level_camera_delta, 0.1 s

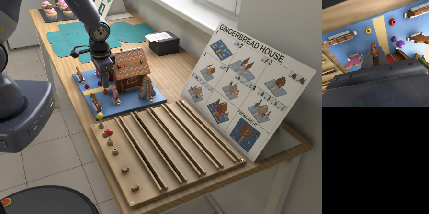R -203 571 991, -1 99 16, -45 -14 88, 19. Base. Camera 620, 0 57 83, 100 -1 0

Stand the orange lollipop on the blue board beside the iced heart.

R500503500500500500497
